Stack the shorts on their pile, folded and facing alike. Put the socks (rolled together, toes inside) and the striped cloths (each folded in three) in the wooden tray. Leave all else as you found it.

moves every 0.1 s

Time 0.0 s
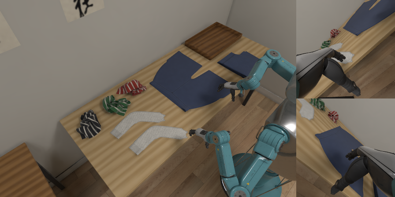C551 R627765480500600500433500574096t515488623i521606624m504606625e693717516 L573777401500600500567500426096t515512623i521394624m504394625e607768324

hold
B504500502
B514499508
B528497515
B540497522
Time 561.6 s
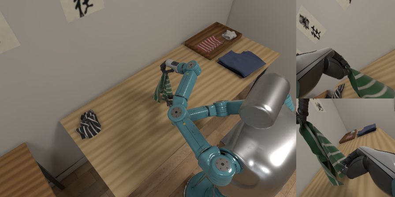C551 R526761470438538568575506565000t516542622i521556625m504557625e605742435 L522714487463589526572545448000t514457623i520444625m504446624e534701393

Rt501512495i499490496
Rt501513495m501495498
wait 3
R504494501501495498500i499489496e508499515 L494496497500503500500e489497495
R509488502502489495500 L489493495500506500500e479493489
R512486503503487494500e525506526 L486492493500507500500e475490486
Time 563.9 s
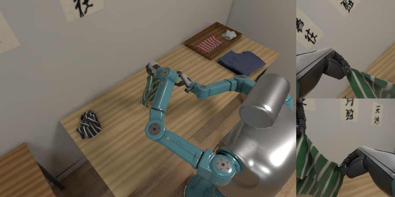C551 R535735483427563526498460591000t517541623i521556625m504556625e638729472 L500706473475590536552544426000t514457623i520444625m504446624e507698371

R497483513506489489500 L490499491500502500500
R494481512506490488500 L491500492
R493479512507491487500 L492501493
R493479511508491487500 L492501492499499499500
R493480511507491487500 L492501492
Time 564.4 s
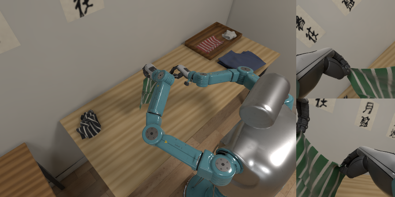C551 R532726489439575523472452583000t518541623i521556625m504556625e639716477 L495706468476590535552543426000t514457623i520444625m504446624e504699366

R493480511507491487500 L492501492
R492479511507491488500e495472505 L492501492
R492479510507491488500 L493501492499499500500
R494480507506492488500 L495501494
R495482504505493488500 L497501496500499500500
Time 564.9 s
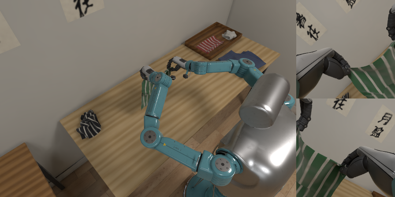C551 R529716494453585524449451571000t518541623i521556625m504556625e636703479 L492707464475591534552542426000t514457623i520444625m504446624e502700363

R496483503505493489500 L498502497500498500500
R495483503505493489500m500495497 L498502497500498500500
R496484504505493489500 L498502497500498500500
R496485504504494490500 L498502497
R497490502503496493500
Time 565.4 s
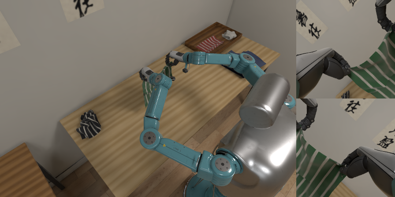C551 R527708496467590527432457560000t518541623i521556625m504556625e631693478 L491708463474591534555542428000t514457623i520444625m504446624e501700362

hold
R500500500500500500500
hold
hold
hold
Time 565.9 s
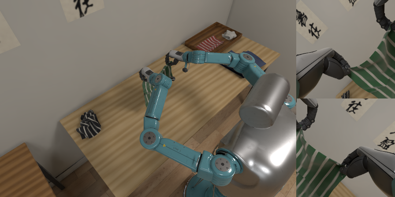C551 R527708496468591528431458559000t518541623i521556625m504556625e631692478 L491708463474591534555542428000t514457623i520444625m504446624e501700361

hold
hold
hold
hold
B500499500
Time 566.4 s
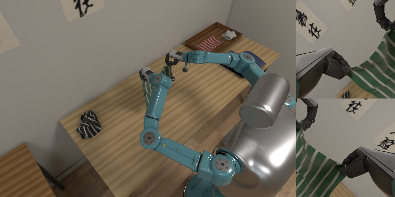C551 R527708496468591528431458559000t518541623i521556625m504556625e631692478 L491708463474591534555542428000t514457623i520444625m504446624e501700361

B501496500
B501491500
L500500501 B502485500
B503480500
B504475500
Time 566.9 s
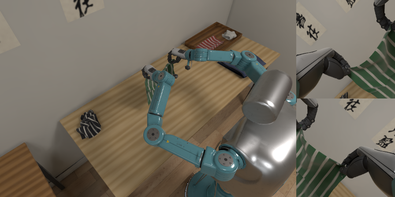C551 R532708502468591528431458559000t518541623i521556625m504556625e635692482 L496708469475591534555542428000t514457623i520444625m504446624e505700366

B505470500
B505465500
B505461499
B506457499
B507453500
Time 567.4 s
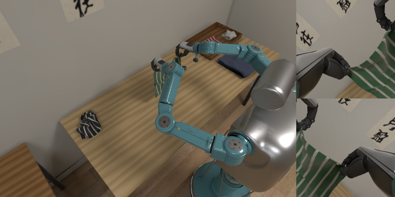C551 R546707518468591528432458559000t518541623i521556625m504556625e648692498 L509708485475591534555542428000t514457623i520444625m504446624e518700382

B508448500
B509445500
B509442500
B509439500
B509436499
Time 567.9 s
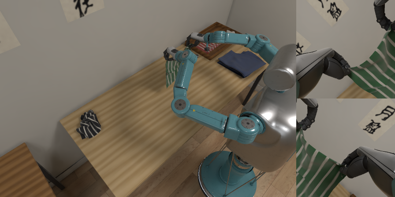C551 R566708543468591528432458559000t518541623i521556625m504556625e667692522 L530708510475591534555542428000t514457623i520444625m504446624e538700406

B510434499
B510432500
B510431500
B510429500
B511428499
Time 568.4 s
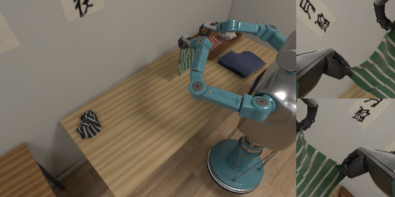C551 R589708570468591528432458559000t518541623i521556625m504556625e692692552 L552708537475591534554542428000t515457623i520444625m504446624e562700436

B511428499
B511428500
B511428500
B510428500
B510429499
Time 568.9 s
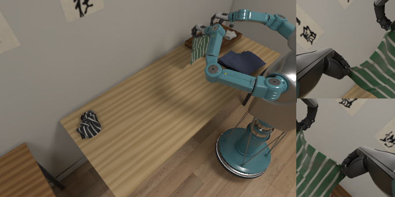C551 R617708605468591528432458560000t518541623i521556625m504556625e718692583 L581708572475591534554542427000t515457623i520444625m504446624e588700467

B510431499
B510433500
B510435500
B510437500
B509440499
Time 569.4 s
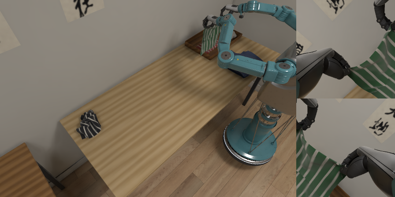C551 R641708633468591528432458560000t518541623i521556625m504556625e742692612 L604708601475591534554542427000t514457623i520444625m504446624e612700496

B508443499
B508446500
B508450500
B507454500
B506458500
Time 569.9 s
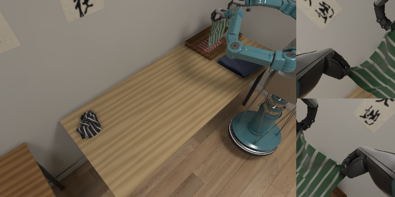C551 R659708655468591528432458560000t518541623i521556625m504556625e761692634 L623708623475591534554542427000t514457623i520444625m504446624e631700519

B505463500
B505468500
B504472500
B503477500
B503482499
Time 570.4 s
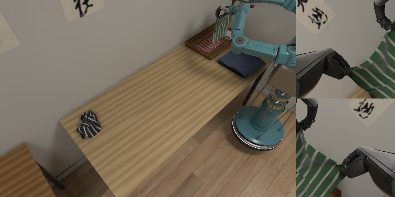C551 R670708668468591528432458560000t518541623i521556625m504556625e772692648 L633708635475591534554542427000t514457623i520444625m504446624e642700532

B502487499
B501492500
hold
hold
hold
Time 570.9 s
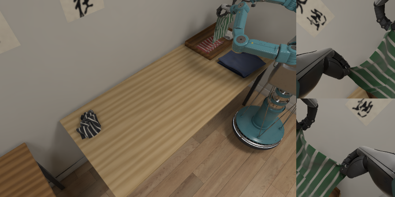C551 R671708669468591528432458560000t518541623i521556625m504556625e775692650 L635708637475591534554542427000t514457623i520444625m504446624e644700535

hold
hold
hold
hold
hold
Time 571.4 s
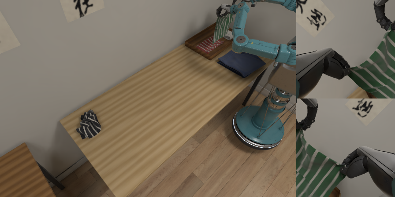C551 R672708670468591528432458560000t518541623i521556625m504556625e775692650 L635708637475591534554542427000t514457623i520444625m504446624e644700535

hold
hold
hold
hold
hold
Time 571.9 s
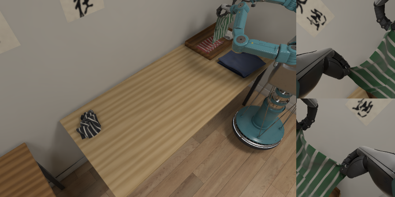C551 R672708670468591528432458560000t518541623i521556625m504556625e775692650 L635708637475591534554542427000t514457623i520444625m504446624e644700535

R500504500e497514500 L500504500e502512504
R499512500e492536500 L500512501e504531509
R498522501e488552500 L499522502e506546512
R499528502e487556499 L499527502e506550513
R500527501e487554498 L500527500e507549512
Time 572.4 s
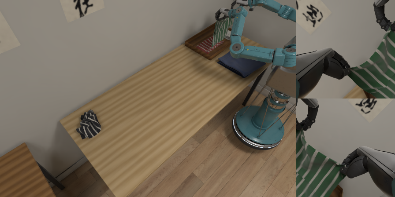C551 R671717670468591527432458560000t518541623i521556625m504556625e771711650 L635717637475591534554542427000t514457623i520444625m504446624e646717540

R501523500500500500500e487549497 L500523499e507544512
R501517499e486543496 L501517499e507538513
R501510499e484536495 L501510499e507531515
R501503499e488522495 L501502499e507519511
R500499499e494508496 Le505506505
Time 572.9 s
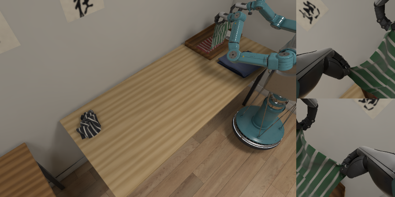C551 R672723670468591527432458560000t518541623i521556625m504556625e764731648 L635723637475591534554542427000t514457623i520444625m504446624e650735546

hold
hold
hold
hold
R498502505501501501500 L497500504501500501500
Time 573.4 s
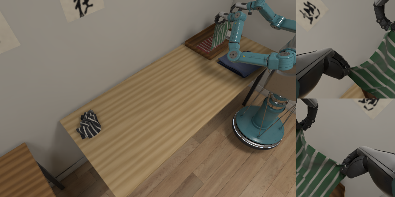C551 R671723670468591527432458560000t518541623i521556625m504556625e764731648 L635723637475591534554542427000t514457623i520444625m504446624e650735546

R495504509502501501500 L494500508
R493506511502500501500 L492501511502501501500
R492506511502500502500 L492501510502501502500
R492506511502501502500 L492501510502500502500
R493506510502501502500 L493501509502500501500
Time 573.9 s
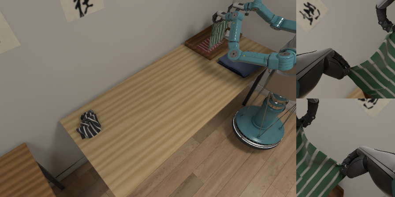C551 R667726676466589531434454559000t518541623i521556625m504556625e763732647 L631723642472589537553546428000t514457623i520444625m504446624e651735547

R495507506 L495504506
R498508502 L498507503
R499508501 L499509501
R499508501 L499509500
R498509500 L498509500
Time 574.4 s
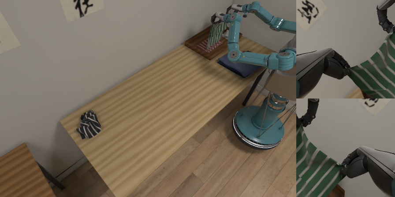C551 R666730677465588532434453559000t518541623i521556625m504556625e763735646 L629727644472588538552547429000t514457623i520444625m504446624e652736547

R498509500 L498509500
R495509501 L495509501501500501500
R493509503501500501500 L493509503
R491510503 L491510503501500501500
R491510503501500501500 L491510503501500501500
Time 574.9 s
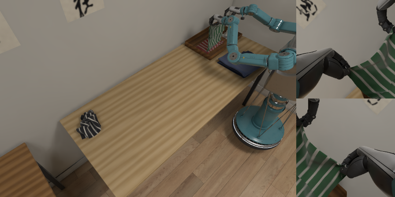C551 R663735678464588532435452559000t518541623i521556625m504556625e762737645 L626732645471588539552548429000t514457623i520444625m504446624e652739546

R491510503501500502500 L490510503502500501500
R492509503 L491509503
R495506502501500501500 L495505502
R498502501 L498502500
hold
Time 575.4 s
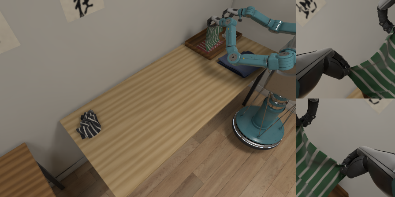C551 R660738679463586534436450558000t518541623i521556625m504556625e761738643 L623735646471587540551550430000t514457623i520444625m504446624e652740545

hold
hold
hold
hold
R500499500
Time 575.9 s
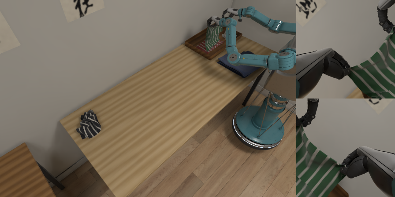C551 R660738679463586534436450558000t518541623i521556625m504556625e761738643 L623735645471587540551550430000t514457623i520444625m504446624e652741545

hold
hold
hold
hold
R496500505501499501500 L497500505502501501500
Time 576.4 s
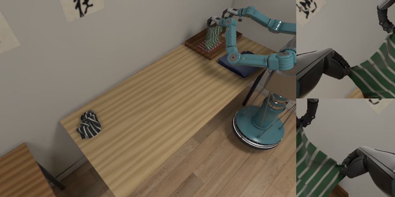C551 R660738679463586534436450558000t518541623i521556625m504556625e761738643 L623735646471587540551550430000t514457623i520444625m504446624e652741545

R493501510502499502500 L493500510503501502500
R491501513503499503500 L491501513503501503500
R491501513503499504500 L491501513503501503500
R491501512503498504500 L491501512504501503500
R491501512503498503500 L491501512504501502500
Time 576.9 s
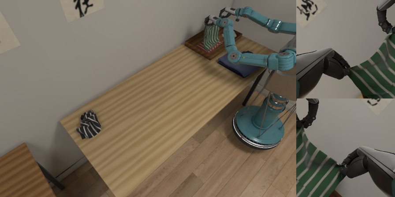C551 R655738686457582537437443554000t518541623i521556625m504556625e759737643 L618735652467583546547556432000t514457623i520444625m504446624e653739547

R492501513503499503500 L491501512504501502500
R492501513503499503500 L491501512504501502500
R493507511503499503500 L492507511504501503500
R493513509503499503500 L493513510504501503500
R494517509503499503500 L493517509503501502500
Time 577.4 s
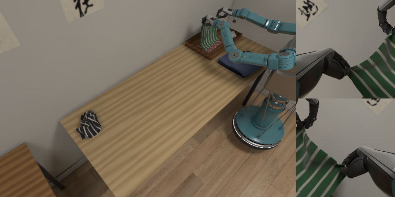C551 R650742692452578540439438549000t518541623i522556625m504556625e757737641 L614739658465578552543563435000t514457623i520444625m504446624e655739550

R494516510503499504500 L493517509503501502500
R494516510502500504500 L494516509504501502500
R494516510502500503500 L494516509504501502500
R494517509503499503500 L494517508503501502500
R494518508503499503500 L494518507503501502500
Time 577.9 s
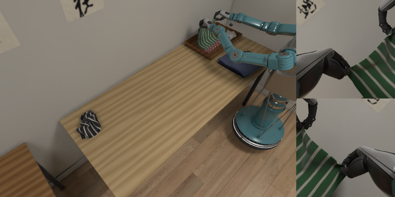C551 R647749696448574543442432546000t518541623i522556625m504556625e754739638 L610747663463574556540567438000t514457623i520444625m504446624e658741552

R494519507503499503500 L494519507504500502500
R495518507503499503500 L493519506504500503500
R495518507503500504500 L494519507504501503500
R495518506502500503500 L494517506503501502500
R496514502501499501500 L497511504
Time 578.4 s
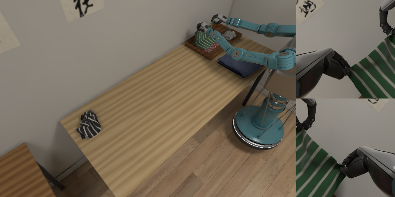C551 R644760700443568545446427542000t518541623i522556625m504556625e747739632 L607757667461569562536573442000t514457622i520444625m504446624e663741556

hold
L500500500
hold
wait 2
R500500500
L500499499
